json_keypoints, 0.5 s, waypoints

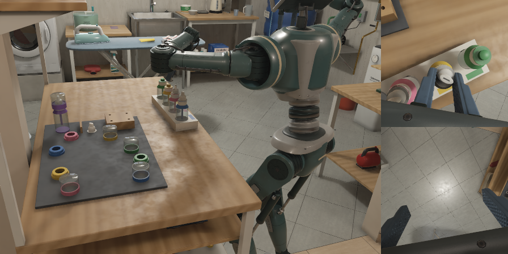R 346 -436 350, 0 0 -100, 0 100 0, 110. L 506 208 168, 37 22 -90, 52 -85 1, 25. Base. Camera -602 1170 639, 64 -63 -44, -69 -72 3
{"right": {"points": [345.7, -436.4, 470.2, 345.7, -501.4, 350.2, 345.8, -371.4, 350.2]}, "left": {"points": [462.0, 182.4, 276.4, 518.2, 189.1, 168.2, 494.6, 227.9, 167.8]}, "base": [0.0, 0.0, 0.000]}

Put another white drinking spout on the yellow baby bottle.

{"right": {"points": [345.7, -436.4, 470.7, 345.7, -501.3, 350.7, 345.7, -371.3, 350.7]}, "left": {"points": [463.3, 182.6, 251.2, 516.8, 193.2, 142.8, 497.7, 224.6, 142.6]}}
